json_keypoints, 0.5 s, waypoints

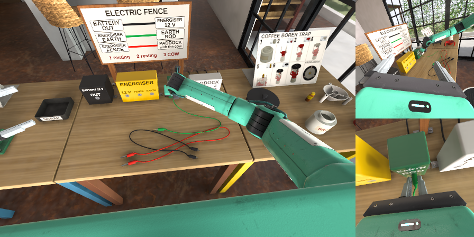R 775 -64 59, 56 -1 -83, 0 -100 1, 16. L 489 416 335, 54 -84 -7, -79 -47 -40, 110. Base. Camera 127 -6 692, 60 -7 -80, -11 -99 0
{"right": {"points": [707.2, -62.6, 158.0, 774.7, -45.5, 58.6, 774.5, -81.8, 58.9]}, "left": {"points": [424.2, 516.5, 343.8, 437.6, 385.1, 309.4, 539.9, 446.3, 361.3]}, "base": [0.0, 0.0, 0.000]}

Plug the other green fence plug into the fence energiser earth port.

{"right": {"points": [700.3, -62.0, 166.5, 768.9, -38.5, 68.0, 768.8, -86.7, 68.2]}, "left": {"points": [423.4, 516.4, 344.1, 436.8, 385.0, 309.5, 539.0, 446.1, 361.6]}, "base": [0.4, 0.1, 0.000]}
